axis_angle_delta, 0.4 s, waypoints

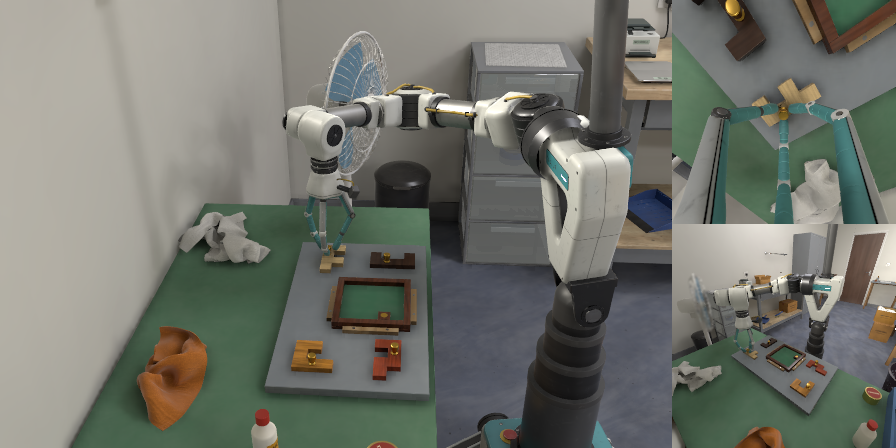R 511 -248 850, 0 0 -100, 95 30 0, 19, tips 0 -17 199, 13 7 200, -13 7 200. Base. Camera 548 1109 1708, -4 -86 -51, -100 6 -3

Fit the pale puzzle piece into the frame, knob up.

position: 0.0 0.0 -0.6; rotation: 0.11 -0.91 0.41 0.1; gripper: 0.0; thumb: 0.0 0.7 -0.1; index: -0.7 -0.3 -0.2; middle: 0.7 -0.3 -0.2
